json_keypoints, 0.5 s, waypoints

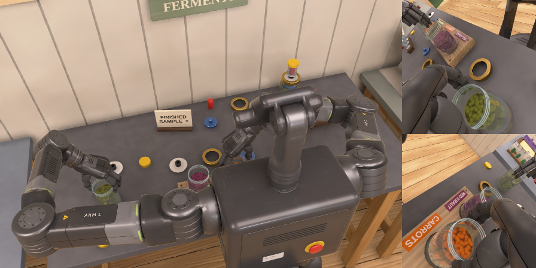R 293 7 128, 0 -1 -100, -25 97 -1, 59, tips 15 11 125, 24 85 125, 6 84 125, -10 43 56, -22 42 51. L 330 445 112, 0 0 -100, 26 97 0, 67, tips 15 -4 125, 24 -86 125, 6 -86 125, -10 -40 66, -21 -39 60. Base. Camera -426 250 1134, 65 -12 -75, -23 -97 -5
{"right": {"points": [293.1, 9.0, 248.4, 302.6, -30.6, 128.8, 282.6, 45.5, 128.0], "thumb": [15.3, 10.7, 124.5], "index": [24.3, 84.6, 125.4], "middle": [6.3, 84.0, 125.4], "ring": [-10.5, 42.6, 56.0], "little": [-22.1, 41.9, 51.1]}, "left": {"points": [330.8, 445.3, 232.3, 341.7, 486.7, 112.2, 319.1, 403.2, 112.5], "thumb": [15.5, -4.4, 124.7], "index": [23.6, -86.0, 125.4], "middle": [6.4, -85.9, 125.2], "ring": [-9.6, -40.2, 66.1], "little": [-21.1, -39.3, 59.8]}, "base": [0.0, 0.0, 0.000]}

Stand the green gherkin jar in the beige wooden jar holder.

{"right": {"points": [292.5, 7.5, 242.1, 300.1, -23.5, 122.2, 283.9, 37.9, 122.1], "thumb": [17.7, 43.7, 117.5], "index": [21.4, 66.7, 123.4], "middle": [5.8, 67.4, 122.1], "ring": [-10.7, 42.8, 55.6], "little": [-21.0, 40.1, 52.0]}, "left": {"points": [330.6, 445.4, 232.7, 339.0, 477.3, 112.6, 321.5, 412.8, 112.8], "thumb": [15.5, -18.9, 124.7], "index": [22.7, -76.9, 125.4], "middle": [6.4, -76.2, 124.3], "ring": [-9.6, -40.2, 64.1], "little": [-21.1, -39.3, 57.8]}, "base": [0.1, 0.2, 0.000]}
